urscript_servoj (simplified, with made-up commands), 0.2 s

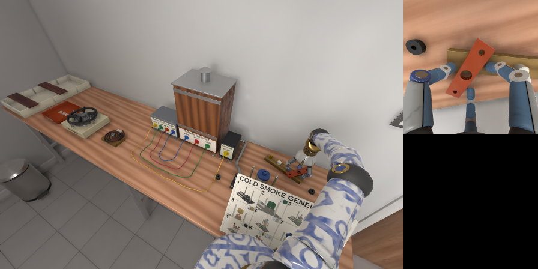R joints 48 76 42 51 -45 66 -34, 593 -328 836, 0 0 -100, 94 35 0, 64, tips 0 -40 146, 35 20 146, -34 20 146. Torso joints 580. Base. Camera 22 156 1609, 73 4 -69, 6 -100 0
servoj([0.8401, 1.3281, 0.7374, 0.8862, -0.7928, 1.1521, -0.5877])
rq_move(141)
set_thumb([0.000, -0.040, 0.146])
set_index([0.035, 0.020, 0.146])
set_middle([-0.034, 0.020, 0.146])
set_torso([0.580])
set_base([0.000, 0.000, 0.0000])

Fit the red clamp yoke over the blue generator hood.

servoj([0.8392, 1.3288, 0.7344, 0.8887, -0.7962, 1.1466, -0.5840])
rq_move(168)
set_thumb([0.000, -0.029, 0.146])
set_index([0.026, 0.015, 0.146])
set_middle([-0.025, 0.015, 0.146])
set_base([0.000, 0.000, -0.0002])
